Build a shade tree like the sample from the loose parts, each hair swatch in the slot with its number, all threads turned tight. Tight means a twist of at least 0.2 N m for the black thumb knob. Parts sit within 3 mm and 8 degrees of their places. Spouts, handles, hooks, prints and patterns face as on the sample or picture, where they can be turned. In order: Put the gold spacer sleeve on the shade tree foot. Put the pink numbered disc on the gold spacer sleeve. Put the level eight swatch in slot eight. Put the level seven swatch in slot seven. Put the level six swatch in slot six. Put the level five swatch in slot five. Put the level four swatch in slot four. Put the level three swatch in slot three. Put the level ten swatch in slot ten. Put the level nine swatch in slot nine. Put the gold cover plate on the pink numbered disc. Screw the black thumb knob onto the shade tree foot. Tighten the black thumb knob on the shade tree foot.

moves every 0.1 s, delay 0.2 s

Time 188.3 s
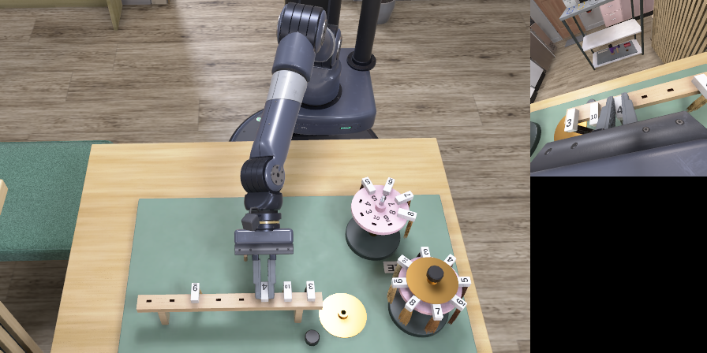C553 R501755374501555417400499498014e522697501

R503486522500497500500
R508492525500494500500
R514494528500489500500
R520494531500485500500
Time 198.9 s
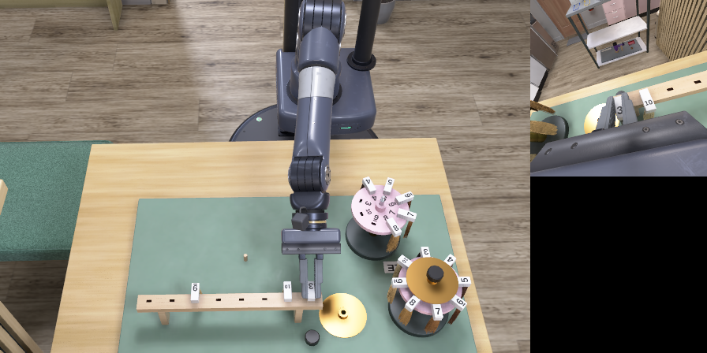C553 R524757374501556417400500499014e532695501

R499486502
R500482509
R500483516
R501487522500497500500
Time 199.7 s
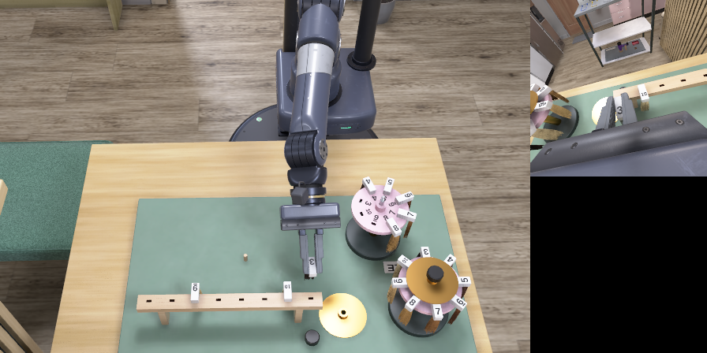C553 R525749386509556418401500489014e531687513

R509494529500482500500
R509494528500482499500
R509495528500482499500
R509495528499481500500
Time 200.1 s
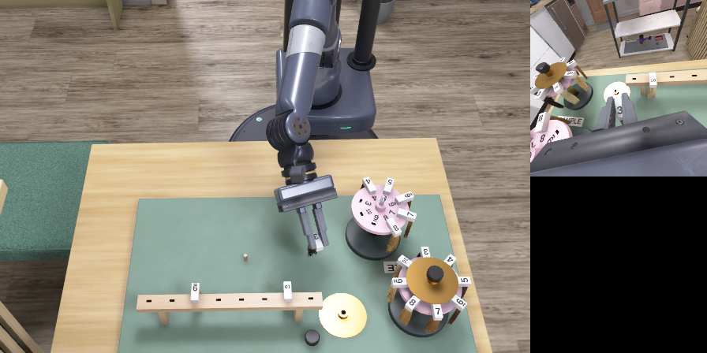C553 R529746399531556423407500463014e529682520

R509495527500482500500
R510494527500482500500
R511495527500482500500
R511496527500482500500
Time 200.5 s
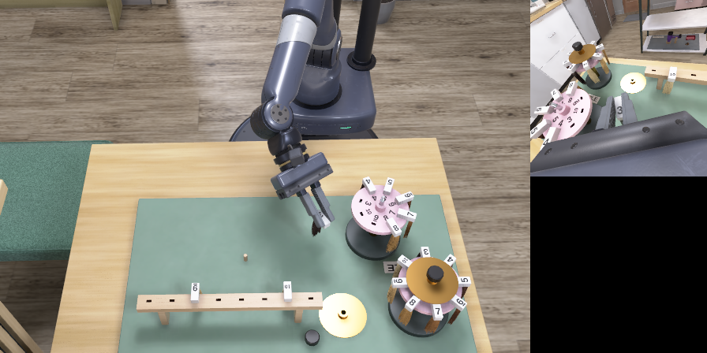C553 R534744411551556434421500439014e527680524

R512496526500482500500
R515496524500482500500
R518496522500482500500
R522498515501485500500
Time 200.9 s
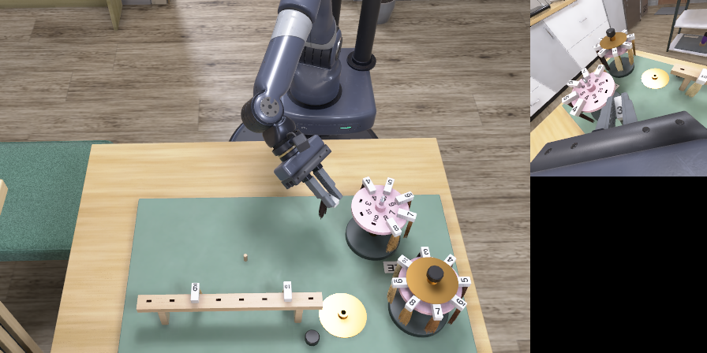C553 R538743421565555448438500422014e526680526

R525500508501488500500
R523503502500491500500
R519506499500494499500
R511506499
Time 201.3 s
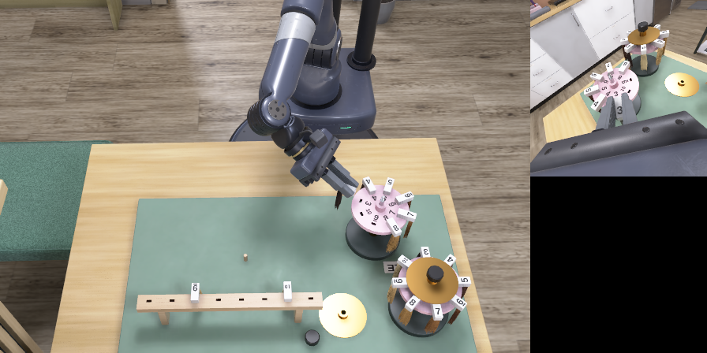C553 R549743426575556464457500410014e527681523

R503504500
hold
R499501501
hold
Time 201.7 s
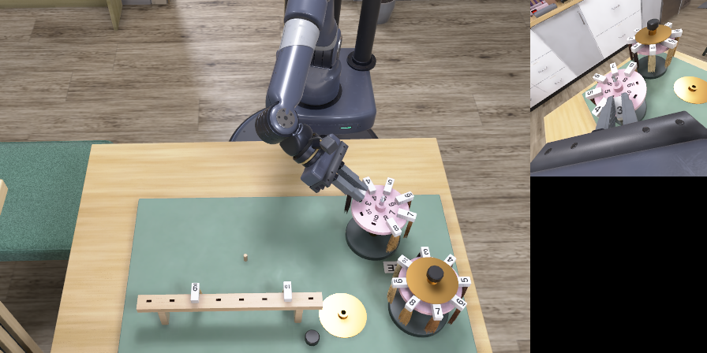C553 R552745426576555466459501409014e528682521

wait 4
R500500500
R501502500
R501503501
R500504501
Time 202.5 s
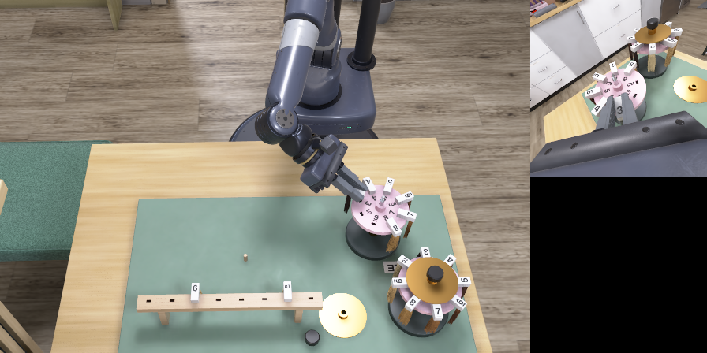C553 R552745426576555466459501409014e527682521

R500504500
R500505500
R500504501
R500503501
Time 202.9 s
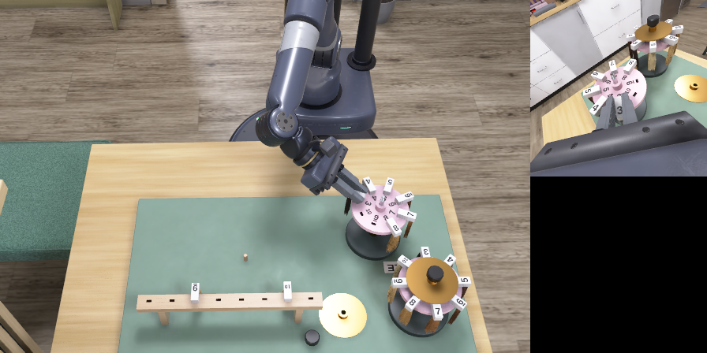C553 R552747425576555466459501409014e527682521

hold
hold
hold
R500500502500503501500
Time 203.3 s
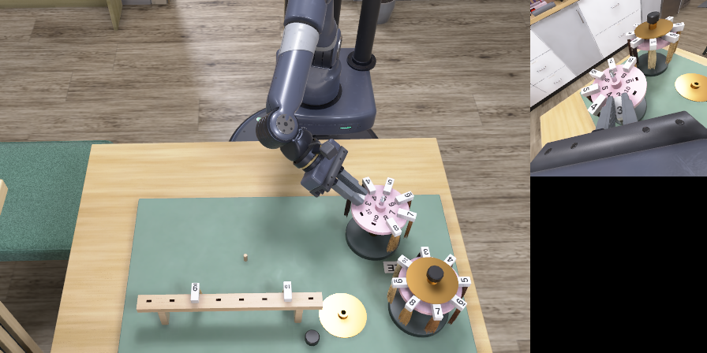C553 R553748425576555466459501409014e527682520

R501500503500506501500
R502499504500511500500
R503499505500515500500
R504499506500517500500
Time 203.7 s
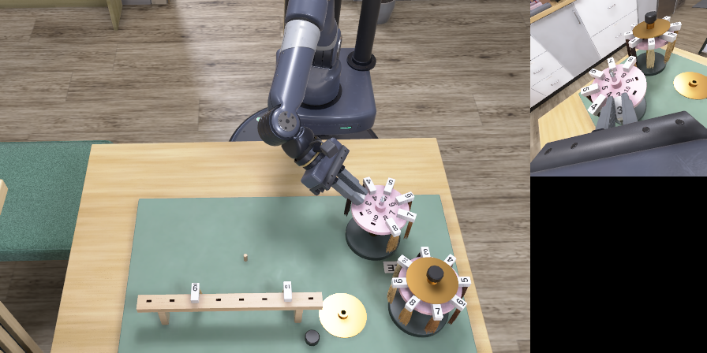C553 R553749426574556462454500411014e528681522

R503499505500518500500
R504499505500518500500
R504500505500518500500
R505500505500518500500
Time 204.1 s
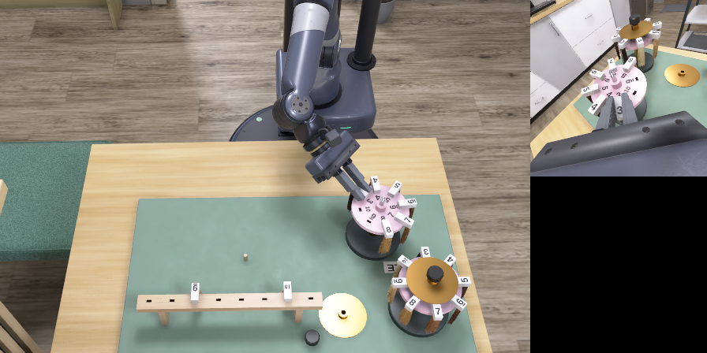C553 R554748428561555443431500427014e533675536

R505500504500517500500
R505500504500517500500
R504500503500516500500
R503499503500512500500
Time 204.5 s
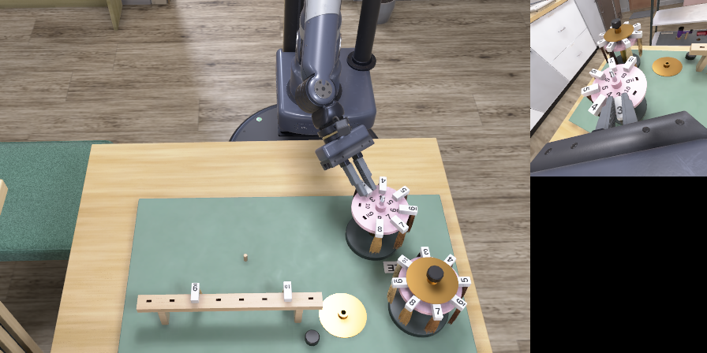C553 R557749430543555429414500449014e537673545

R502499502500508500500
R501500501500504500500
hold
hold
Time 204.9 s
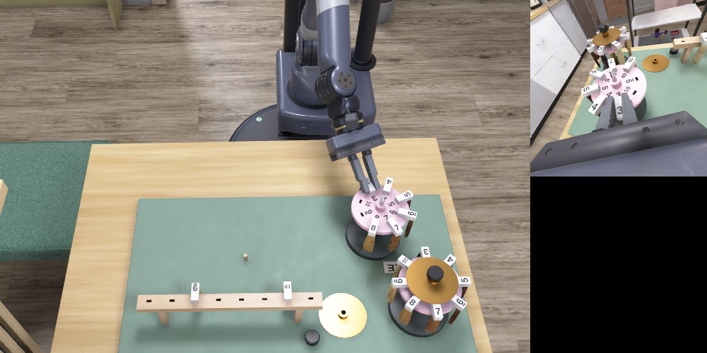C553 R558748431531555422407500464014e539672548

R499500500500500500510
hold
hold
hold
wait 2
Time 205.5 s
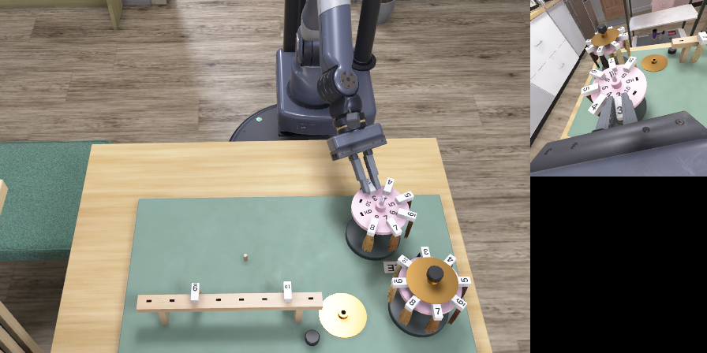C553 R558748431530555422407500464014e539672548

hold
hold
R499494503
R497490506
R494487504500501500500
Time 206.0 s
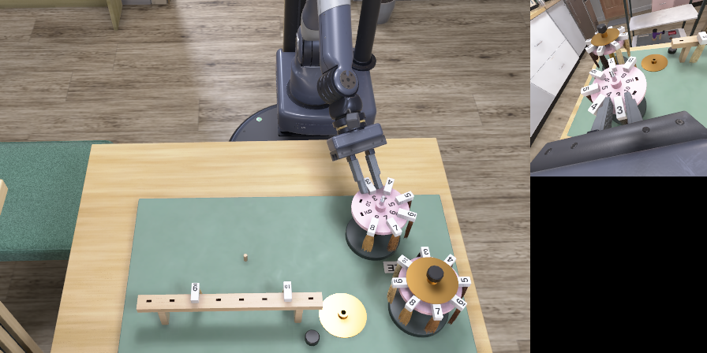C553 R558749431530555422407500464024e539672548

R490487499500502500506
R483491487500503500500
R477497476500505500500
R471501467500506500500
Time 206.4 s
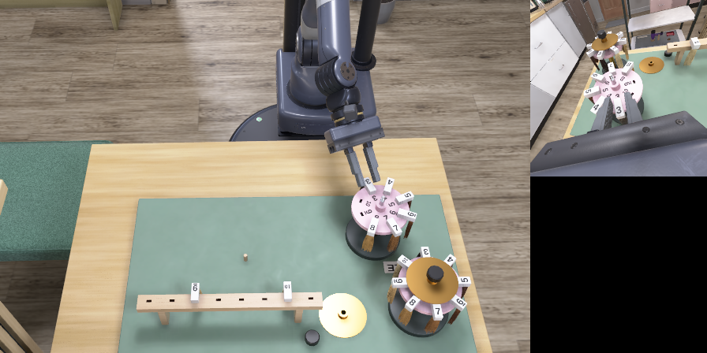C553 R555743431529555421406500466028e538672551

R469503463500507500500
R468504461500508500500
R468504461500508500500
R468504462500507500500
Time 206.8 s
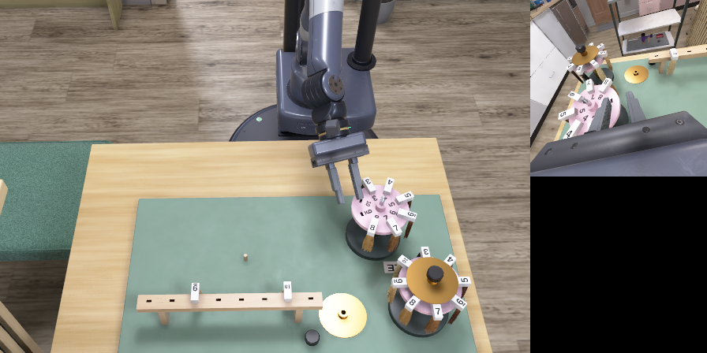C553 R542744416521555419403500475030e536675537

R468503462500507501500
R469503462499508501500
R468503462499508500500
R469504463500507500500
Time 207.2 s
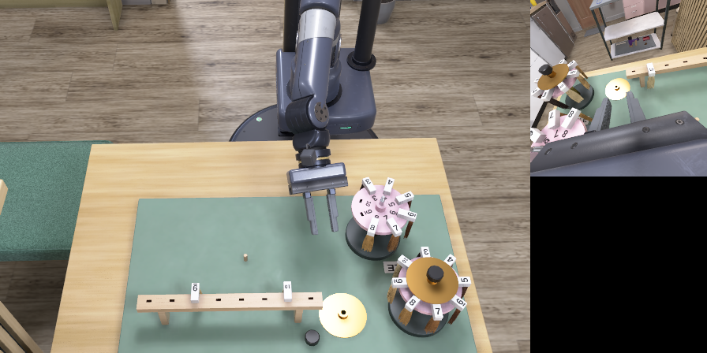C553 R530745401513556418401500484030e533679525

R472506467500507500500
R479508475499505500500
R486508484499503500500
R493506493
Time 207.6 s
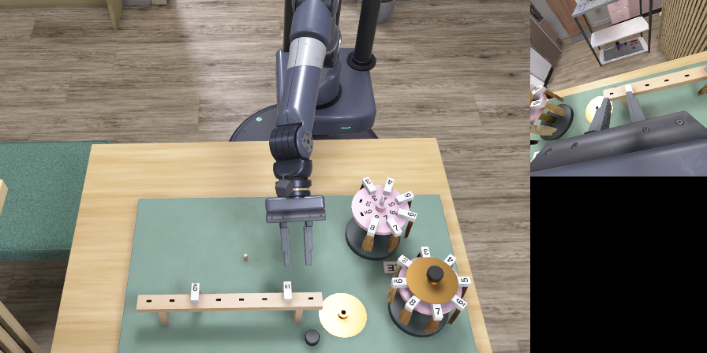C553 R515748383503556417400500496030e528689509

R498504499500501500500
R500502501
hold
hold
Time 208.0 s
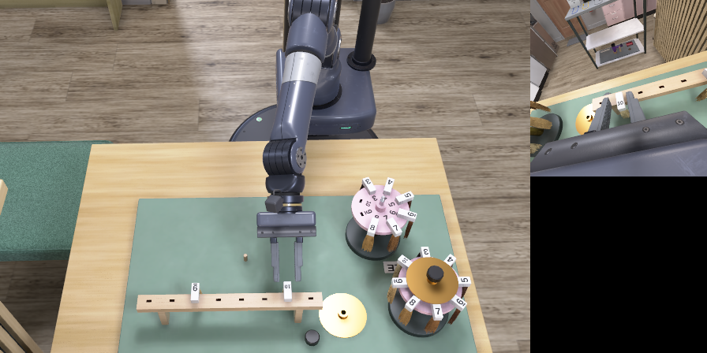C553 R512751380501556417400500499030e527691507

hold
R500499501
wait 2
R500501498
R500504495500500500495
R501508491
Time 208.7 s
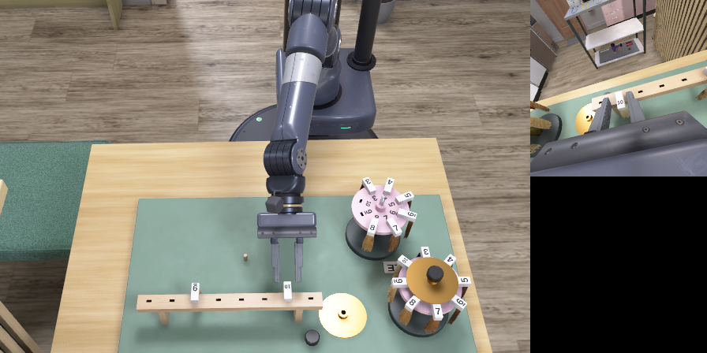C553 R512752379501556417400500499030e527692506

R501510488
R501509490499500501500
R500507495
R500502498
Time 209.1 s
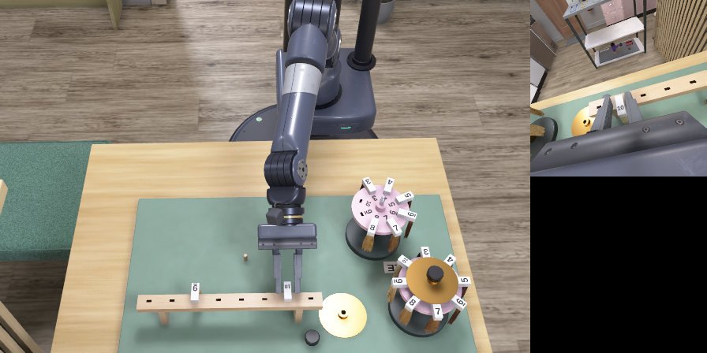C553 R513756375501556417400500499025e527696502

hold
hold
R500499501500500500485
hold
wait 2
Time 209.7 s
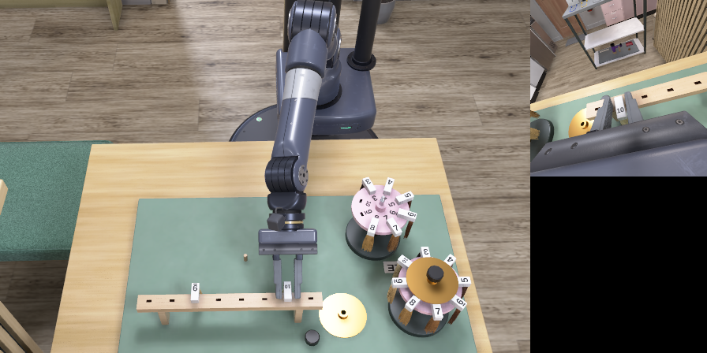C553 R513757374501556417400499499025e527696501

hold
hold
hold
hold
hold
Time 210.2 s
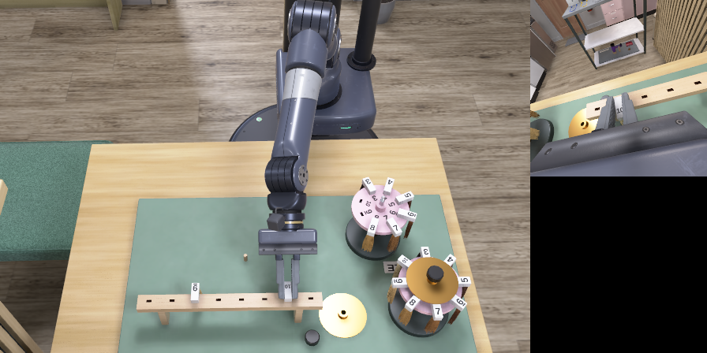C553 R513757374501556417400499499014e527696501

R500499501500500500495
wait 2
R500493501
R500487502
R500482509
R500483517
R502486522500497500500
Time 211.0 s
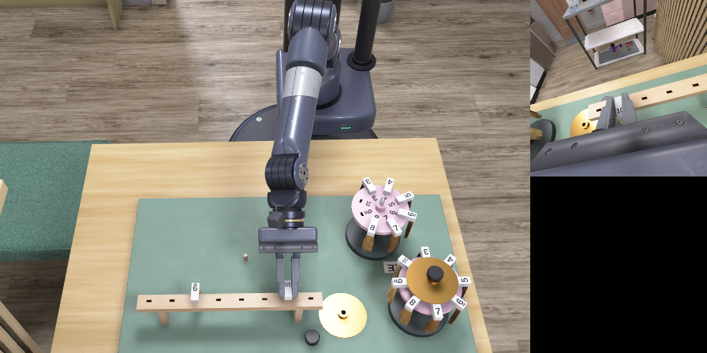C553 R513754374501556417400499499014e527694503

R505492524500493499500
R509494528500489499500
R513494531500485500500
R516494531500482500500
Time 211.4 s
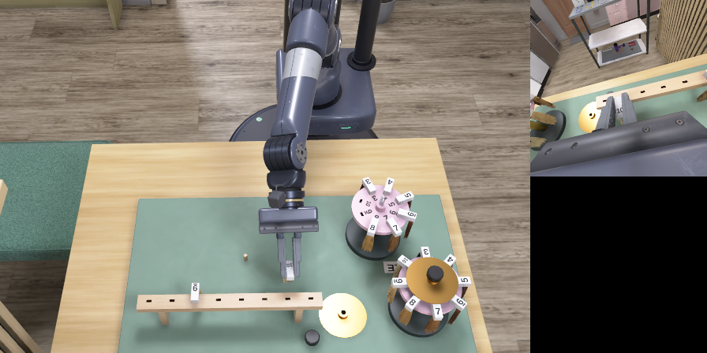C553 R514749383505555417400500494014e527689509

R516494529500482500500
R517494528500482500500
R516495528500482500500
R516495528500482500500
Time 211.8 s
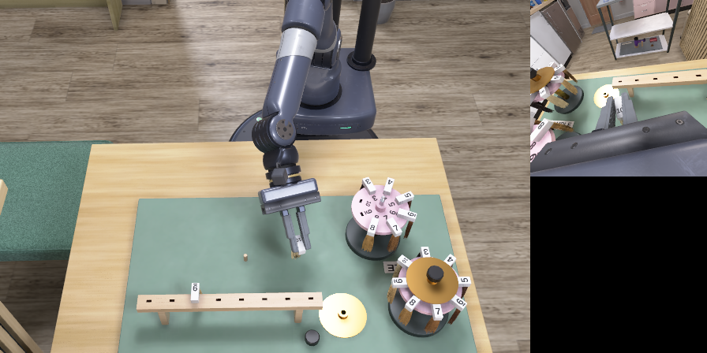C553 R522746397528555421406500466014e526683520

R516495528500482500500
R516495528500481500500
R517495527500482500500
R518496527500482500500
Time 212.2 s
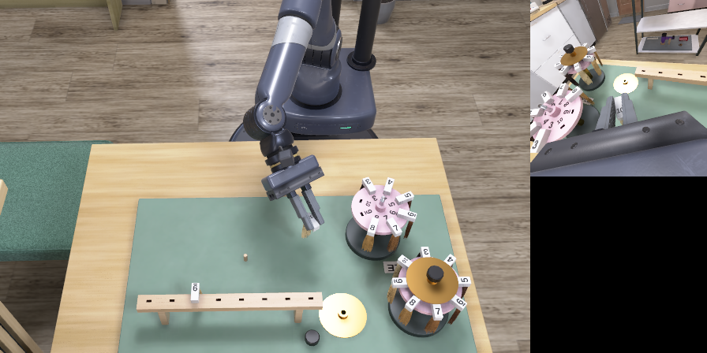C553 R528745408546555430417499445014e525681523

R519496527501482500500
R521496525501482500500
R524496522500482499500
R527498515500484499500
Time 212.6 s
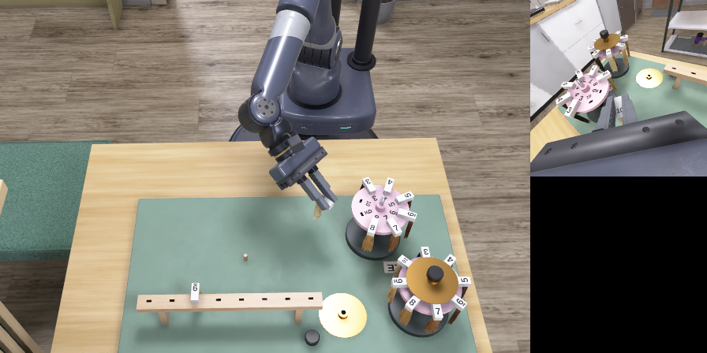C553 R537743421564556447437499422014e525680526

R528500507500488500500
R525502502500492500500
R519505499500495500500
R510506499
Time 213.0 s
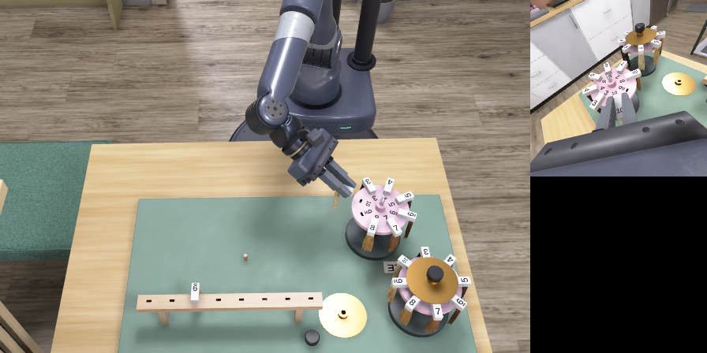C553 R549742426574555462455499411014e527681524

R502504500
R499502501
hold
R500500500
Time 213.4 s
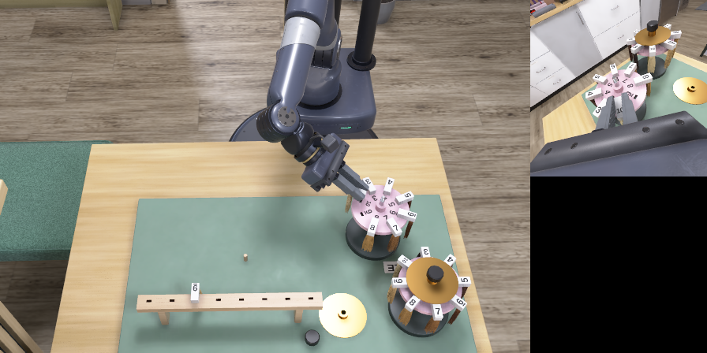C553 R553744426575555465458500409014e528681522

hold
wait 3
R499500501
R499502501
R500504501
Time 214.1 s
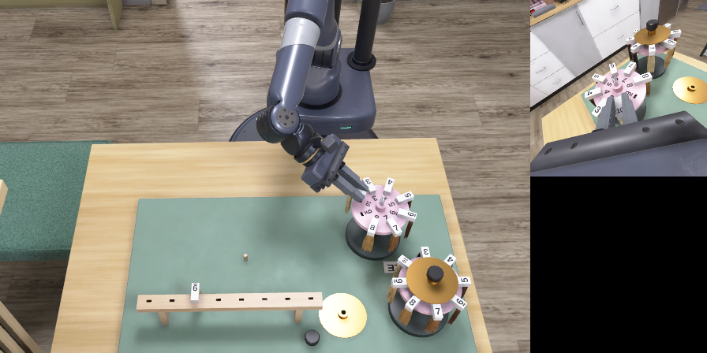C553 R552745425575555465458499409014e528681522

R500504501
R500504501
R500504500
R500504501
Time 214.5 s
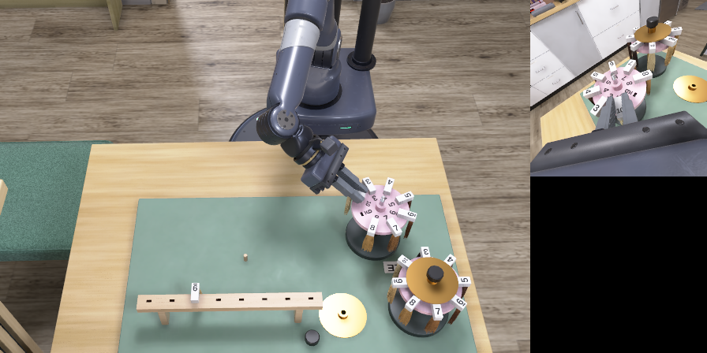C553 R552747426575555464458499409014e528682522

R500503501
R499502501
hold
hold
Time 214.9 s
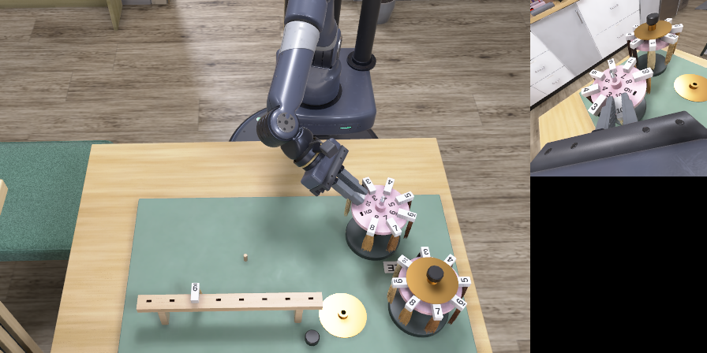C553 R552748426575555465458499409014e528682521

R500500501500502500500
R501500502500505500500
R502499504500510500500
R503499505500515501500
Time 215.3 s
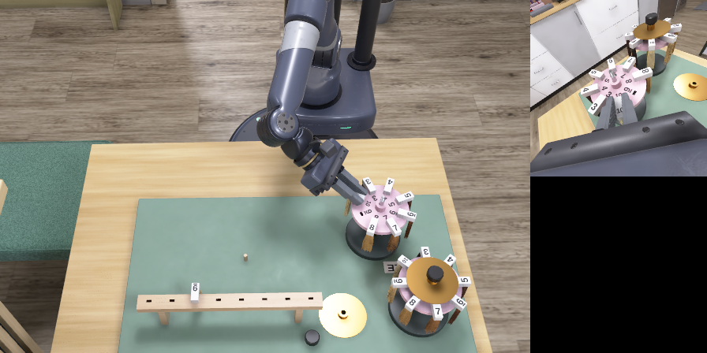C553 R553748426574555462455500411014e528681522

R503499506500516501500
R503499506500515500500
R502499504500512500500
R502499503500508500500
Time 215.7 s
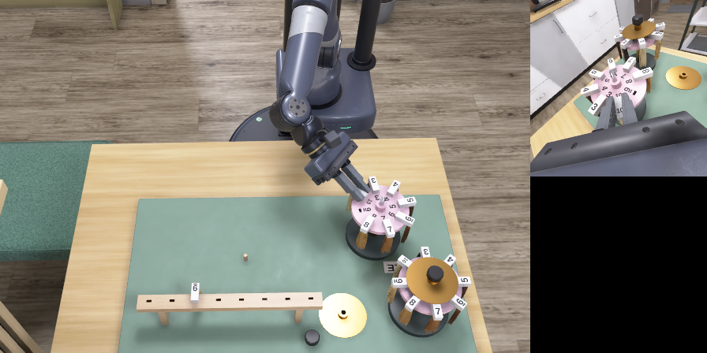C553 R554748428565555448438499422014e531678530

hold
R500500501
hold
hold
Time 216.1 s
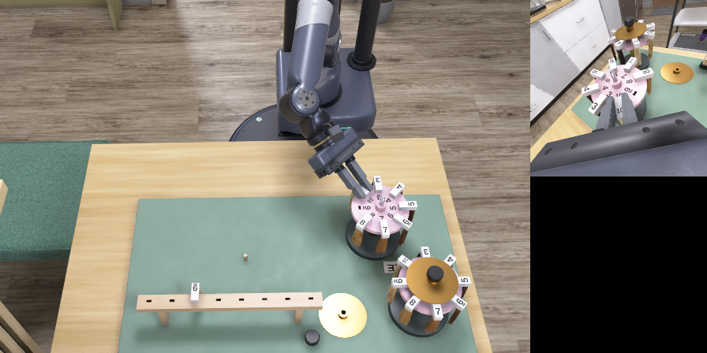C553 R555748428560555441430499428014e533676535

R499499501500500500510
hold
hold
R500500500
R500500500
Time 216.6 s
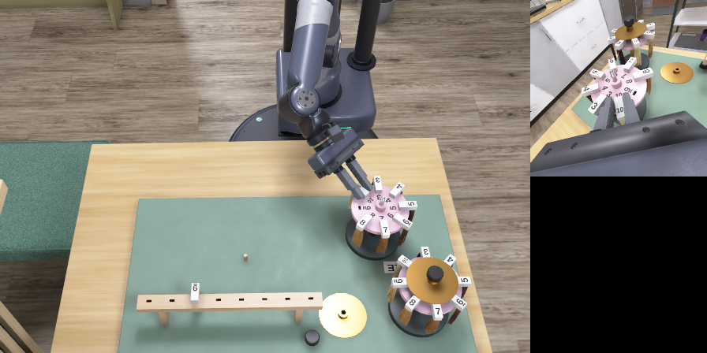C553 R554748428560555441430499428023e533676535

hold
hold
R498494503
R495489504
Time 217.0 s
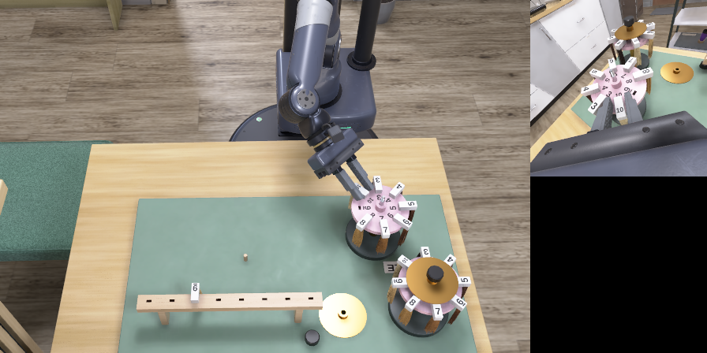C553 R554748428560555442430499428024e533676535

R489486503500502500500
R482487498500504500506
R472492489500506500500
R463497481500509500500
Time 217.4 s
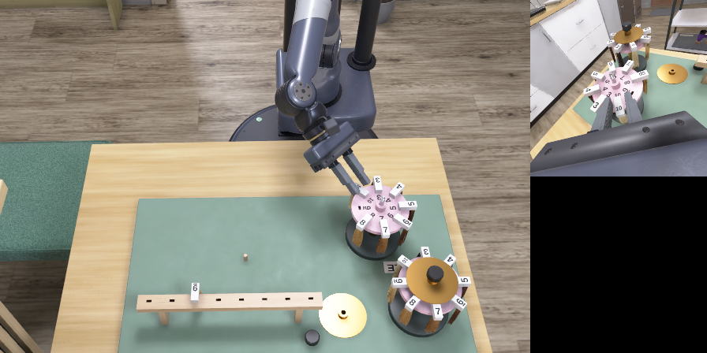C553 R550743429558555440428499430024e533675538

R457500475499511500500
R456502473499512500500
R454503471499513499500
R455503472499513500500
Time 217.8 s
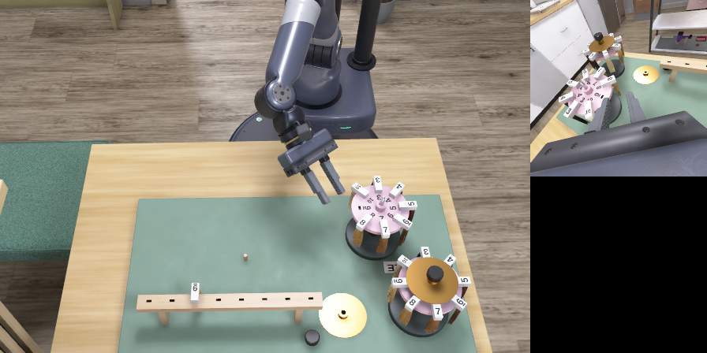C553 R534743420550555432420499440030e530676534

R454503472500512500500
R454502473500512500500
R454502472499513500500
R456502473499513500500
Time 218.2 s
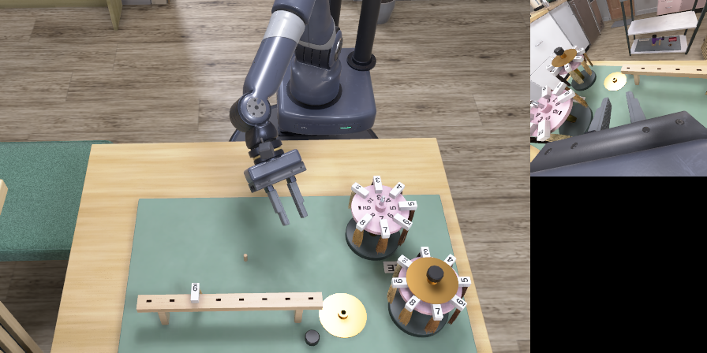C553 R514744408537554424410500456030e523680525

R455503473499513500500
R454503473499513500500
R455502473499512500500
R455502474499512500500
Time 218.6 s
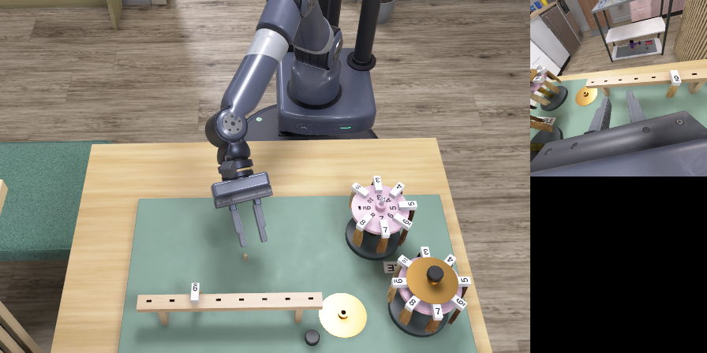C553 R494746395521553418403500474030e517687517

R457503475499512500500
R461505477499511500500
R470507483499508500500
R481508489500506500500
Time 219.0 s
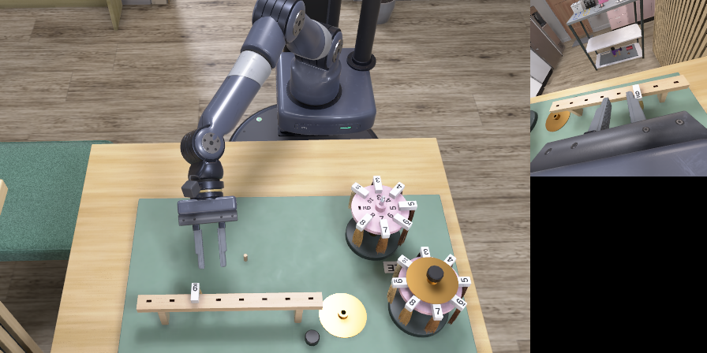C553 R473748383505553415400500494030e508699505

R491506495
R498504499
hold
R501500501
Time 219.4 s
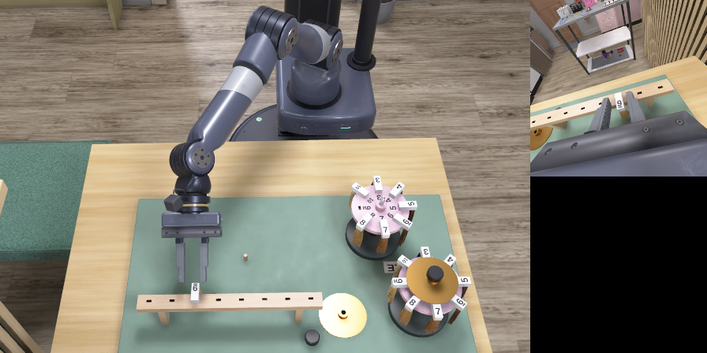C553 R467751379501553415400500499030e506703502

hold
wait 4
R501499502
hold
hold
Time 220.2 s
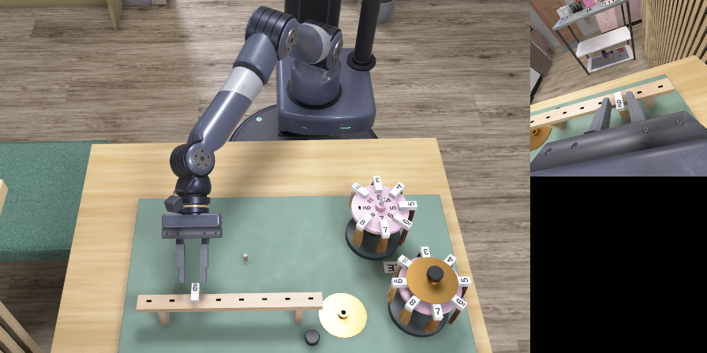C553 R467751379501553415400500499030e506703502

hold
R501501498
R501504494499500500495
R502508490
R502510488
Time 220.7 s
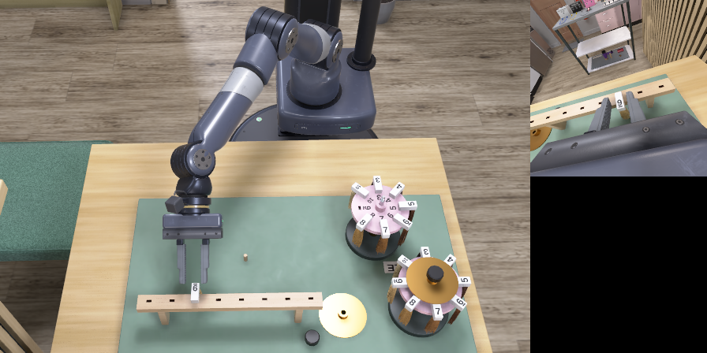C553 R468752378501552415400500499027e506704501

R502509490
R501506494
R501503498
R500500500
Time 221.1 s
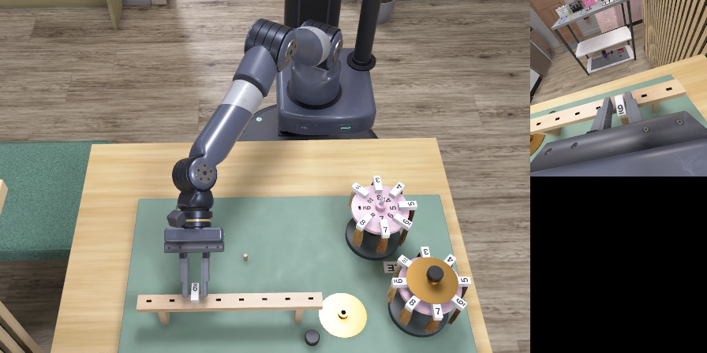C553 R468757374501552415400500499025e505708497

hold
R500499501500500500485
hold
hold
hold
